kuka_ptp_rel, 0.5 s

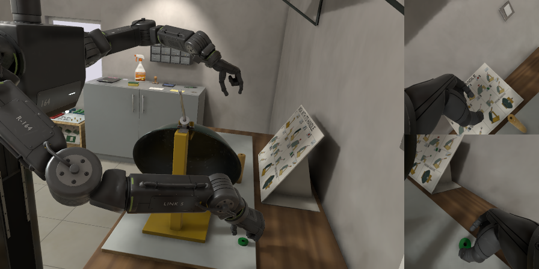R joints 50 14 -51 52 59 -44 11, 656 -56 47, -10 36 -93, 97 26 0, 25, tips 13 13 104, 13 65 105, 5 36 63, -8 34 55, -18 33 50. L joints 126 69 -124 112 62 -46 52, 573 301 344, 26 -2 -97, -96 8 -26, 20, tips 13 -17 105, 13 -62 105, 5 -37 62, -8 -33 55, -18 -33 50. Torso joints 783. Base. Camera 602 -727 538, -11 94 -33, 99 15 8

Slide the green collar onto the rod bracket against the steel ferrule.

R: PTP_REL {A1 -0.55, A2 -2.23, A3 0.61, A4 -5.89, A5 2.17, A6 3.00, A7 -5.22}
R: GRIP(25.3)
L: GRIP(20.3)
